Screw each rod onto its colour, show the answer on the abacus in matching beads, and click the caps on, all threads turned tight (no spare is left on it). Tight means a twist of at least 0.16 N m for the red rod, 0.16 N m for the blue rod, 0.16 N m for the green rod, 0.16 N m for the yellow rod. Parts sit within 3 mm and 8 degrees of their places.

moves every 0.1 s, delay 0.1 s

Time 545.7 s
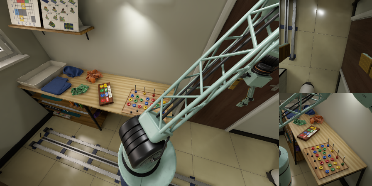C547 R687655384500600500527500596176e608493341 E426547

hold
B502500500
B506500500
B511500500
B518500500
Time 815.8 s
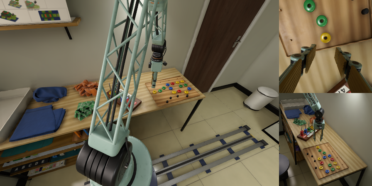C544 R534653439498600499496499400054e507475370 E392544

R541527510501495497500
R531524507501496498500
R519519505501497498500
R510512503501498497500
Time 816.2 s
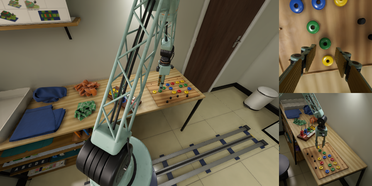C544 R550664442498600499503499400054e519485377 E392544

R504507502
hold
hold
hold
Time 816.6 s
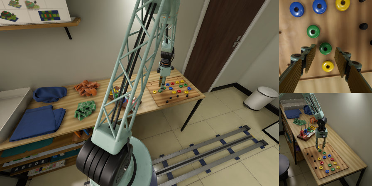C544 R552666443500600500504500400054e521488379 E392544

R500505500
R500511500
R500517500
R500518500
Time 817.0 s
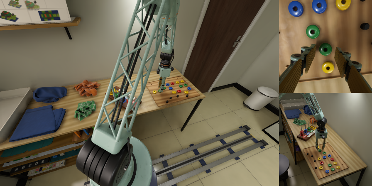C544 R552669443500600500504500400054e521489380 E392544

R500516500
R500510500
R500504500
hold
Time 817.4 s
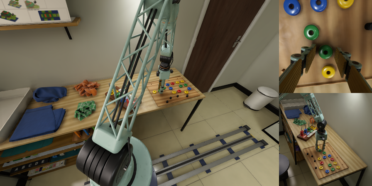C544 R552675443500600500504500400054e523492384 E392544

hold
R500499500500499500460
R500500500500499500460
R500500500500500500460
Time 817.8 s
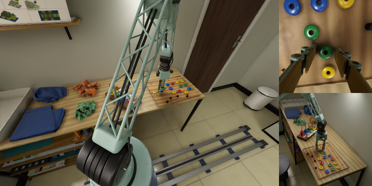C544 R552675443500600500505500400054e523492384 E392544

hold
hold
hold
hold
R500500500500500500460
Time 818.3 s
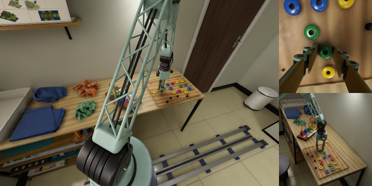C544 R552675443500600500505500400040e523492384 E392544

R500500500500500500490
R500500500500500500490
R500500500500500500490
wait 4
R500494500
R499487499
R494476498
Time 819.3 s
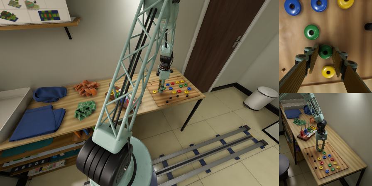C544 R552673443500600500505500400039e522492383 E392544

R486470497
R472466493
R459466490499501501500
R450467488
